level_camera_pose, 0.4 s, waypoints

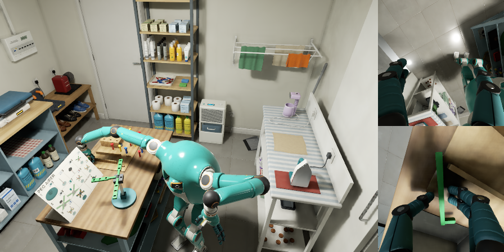R -827 1351 1400, 2 100 0, 94 -2 34, 26, tips 0 -22 146, 12 21 147, -12 21 147. L 80 1071 643, 0 100 0, -75 0 66, 126, tips 0 75 145, 12 -74 147, -12 -74 147. Base. Camera 2201, -1 58 81, 100 2 0
R293838600502600500594498534026t500500500i500500500m500500500 L520768411500600500425500566126t500500500i500500500m500500500 B500500500

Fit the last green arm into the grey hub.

R293838600502600500594498534015t500505500i500495500m500495500
